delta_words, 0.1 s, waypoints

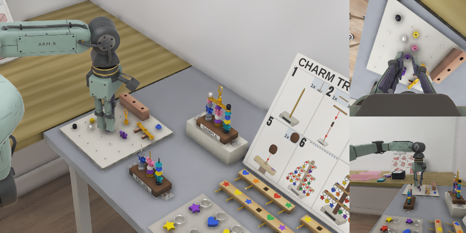R -148 888 1144, 0 100 0, 34 0 94, 22. Base. Camera 935, 2 61 79, 100 -2 0

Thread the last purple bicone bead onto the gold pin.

R down 4 cw 1 B500500500
